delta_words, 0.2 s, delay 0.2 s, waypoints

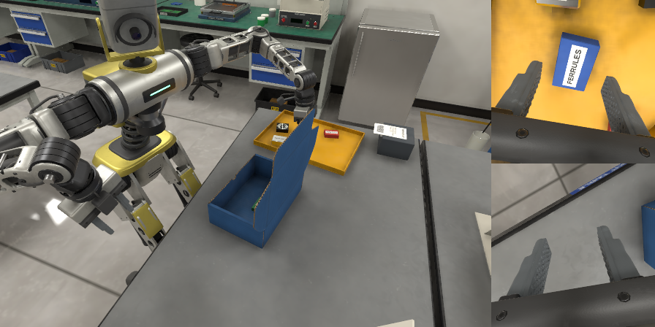R -275 514 436, 15 96 23, 54 -28 80, 50. L 226 646 975, 10 99 -4, 40 0 92, 63. Base. Camera 702, 0 64 77, 100 -1 0

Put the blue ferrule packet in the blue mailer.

R left 1 down 1 tipnear 1 L right 3 down 34 near 1 tipaway 0 B500500500
